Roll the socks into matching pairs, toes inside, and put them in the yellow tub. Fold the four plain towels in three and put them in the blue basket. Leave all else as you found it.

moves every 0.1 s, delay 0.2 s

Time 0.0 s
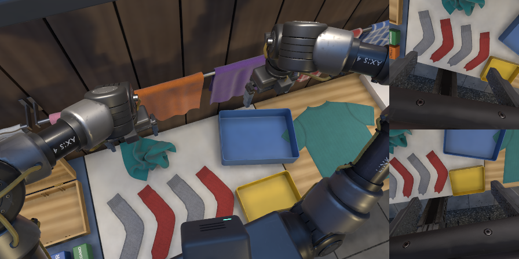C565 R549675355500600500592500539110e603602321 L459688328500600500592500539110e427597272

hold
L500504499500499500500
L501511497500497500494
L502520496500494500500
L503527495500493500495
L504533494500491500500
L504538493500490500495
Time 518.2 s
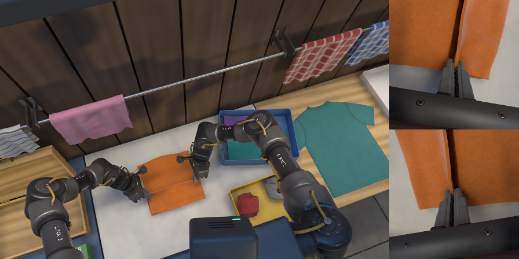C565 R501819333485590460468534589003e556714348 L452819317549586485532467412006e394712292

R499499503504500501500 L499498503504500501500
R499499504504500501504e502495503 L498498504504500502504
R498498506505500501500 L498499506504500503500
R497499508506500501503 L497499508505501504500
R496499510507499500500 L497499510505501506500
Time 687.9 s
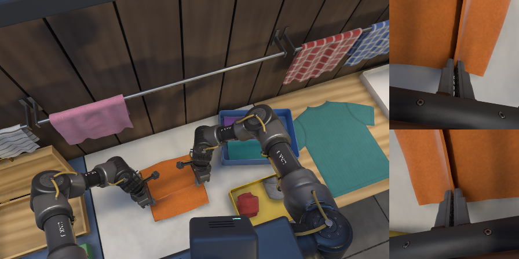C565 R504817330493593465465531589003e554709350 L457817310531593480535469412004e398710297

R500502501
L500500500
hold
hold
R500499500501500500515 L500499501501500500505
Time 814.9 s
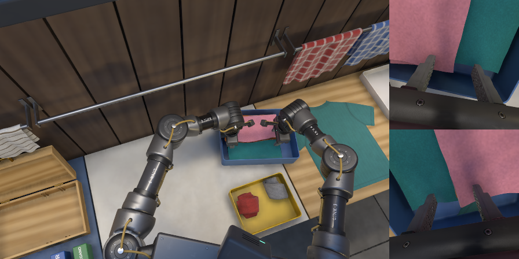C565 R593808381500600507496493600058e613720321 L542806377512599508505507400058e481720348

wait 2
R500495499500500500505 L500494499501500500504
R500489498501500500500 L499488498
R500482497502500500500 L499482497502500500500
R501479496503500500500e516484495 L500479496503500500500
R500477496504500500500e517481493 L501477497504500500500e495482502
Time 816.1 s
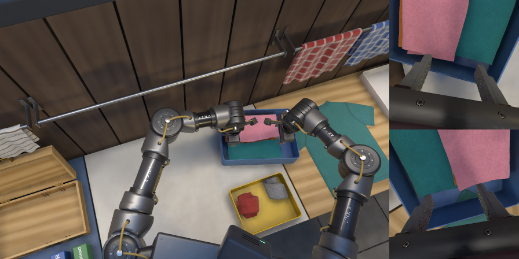C565 R593793378499599517496483598069e623710317 L542792376512598517505517402068e477710349

R500489498 L500491500e500491499
R500496500501500500504 L500496500501500500505e499498500
R500499501
hold
L500500500500500500497
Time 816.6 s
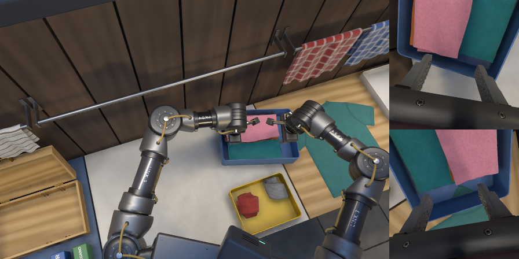C565 R593786377499597523496477597073e628705314 L542786376511597523505523403073e477704349

hold
hold
R499500500500500500503
hold
R500500500
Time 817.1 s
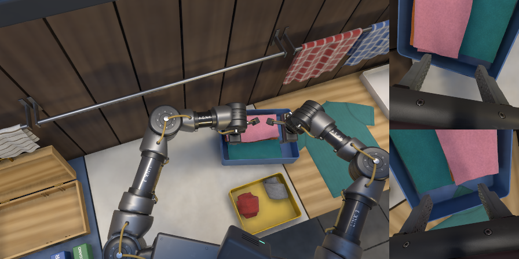C565 R593786377499597523496477597073e628705314 L542786376511597523505523403070e477704349

R500500500500500500494
hold
R500498500 L500499500
R500494500e500494500 L500495500e500495500
R500488500e500488500 L500488499e500488500
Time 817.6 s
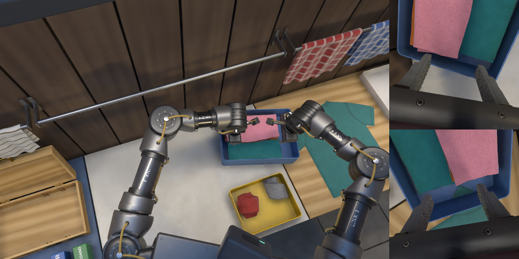C565 R593786377499597523496477597070e628705314 L542786376511597523505523403070e477704349

R500482499e500482500 L500481499e500482500
R500476499e500478500 L499476499e500478500
R500471499e500474500 L499471500e500474500
R500472500e500474500 L500472500e500474500
R500474500e499475500 L500474500e500475500
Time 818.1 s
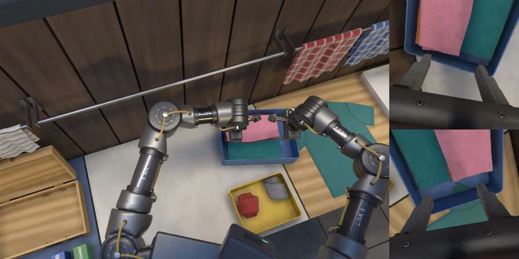C565 R593778377499597523496477597070e628698314 L542778375511597523505523403070e477698349

R500478500e499478500 L500478500e500478500
R500481500e499480500 L500480500e500480500
R500483499e500482500 L500483500e501482500
R500482500e500482500 L500482500e501481500
R500481500e500482500 L500482499e500481500
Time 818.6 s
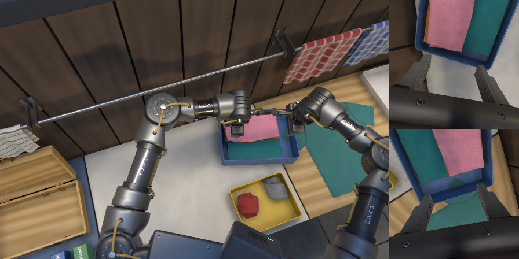C565 R593765377499597523496477597070e628684314 L542765376511597523505523403070e477684349

R500481500e500482500 L500481499e500481500
R499481499e500481500 L500481500e500482500
R499481499e500481500 L500481500e500482500
R500482500e500482500 L499482500e500482500
R500482500e500483501 L500483500e500482500
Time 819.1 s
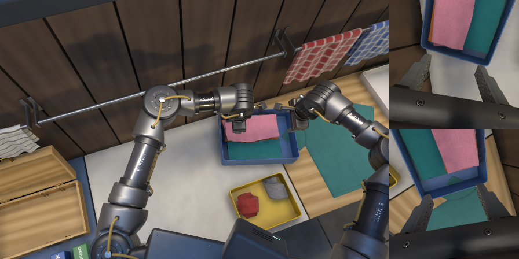C565 R593757377499597523496477597070e628677314 L542757376511597523505523403070e477677349

R500480500e500480501 L500480500e500480500
R500478500e500477500 L500477500e500478500
R500478500e500478500 L499478500e500478500
R500481499e500480500 L499481499e500480500
R500486500e500483501 L500486499e501483500
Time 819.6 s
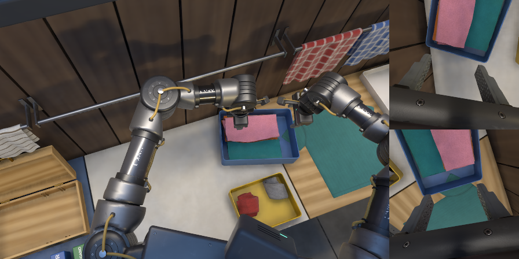C565 R593747378499597523496477597070e628667314 L542747376511597523505523403070e477667349

R500492500 L500492500
hold
hold
hold
hold
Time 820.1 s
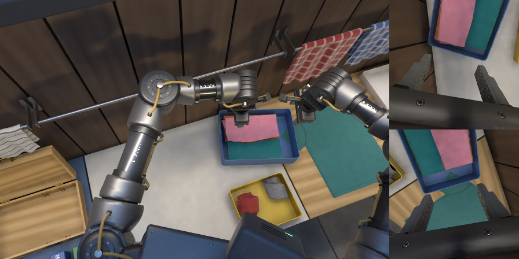C565 R593742377499597522496477597070e628661314 L542742375511597523505523403070e477660349

R499499498500500500505 L499499499500501500505
R496501492500501501500 L496501494
R493503484500502501504 L491503488500502500500e491496502
R488506474500502502500 L485505480500503500500
R484507466501503503504 L480506474500505500505
